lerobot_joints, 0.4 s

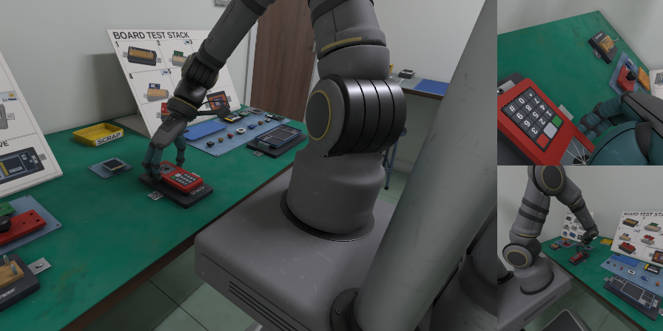R joints 38 27 33 122 32 46 -123, 382 59 32, 0 0 -100, -1 100 0, 43, tips 13 12 105, 17 68 105, 4 68 105. Torso joints 508. Base. Camera -38 381 341, 49 -72 -49, -80 -60 9
{"j1.pos": 38.0, "j2.pos": 27.2, "j3.pos": 32.6, "j4.pos": 121.8, "j5.pos": 32.2, "j6.pos": 45.7, "j7.pos": -123.3, "grip.pos": 54, "thumb_x.pos": 12.8, "thumb_y.pos": 12.1, "thumb_z.pos": 104.7, "index_x.pos": 16.9, "index_y.pos": 67.8, "index_z.pos": 105.3, "middle_x.pos": 3.7, "middle_y.pos": 68.3, "middle_z.pos": 105.3, "t1.pos": 508.0, "forward.pos": 0.0, "left.pos": 0.0, "turn_left.pos": 0.0}

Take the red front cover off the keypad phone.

{"j1.pos": 38.3, "j2.pos": 25.7, "j3.pos": 32.9, "j4.pos": 121.8, "j5.pos": 32.4, "j6.pos": 47.0, "j7.pos": -122.8, "grip.pos": 36, "thumb_x.pos": 16.8, "thumb_y.pos": 53.1, "thumb_z.pos": 89.6, "index_x.pos": 17.4, "index_y.pos": 37.3, "index_z.pos": 96.4, "middle_x.pos": 4.1, "middle_y.pos": 49.3, "middle_z.pos": 100.3, "t1.pos": 508.0, "forward.pos": 0.1, "left.pos": 0.0, "turn_left.pos": 0.0}
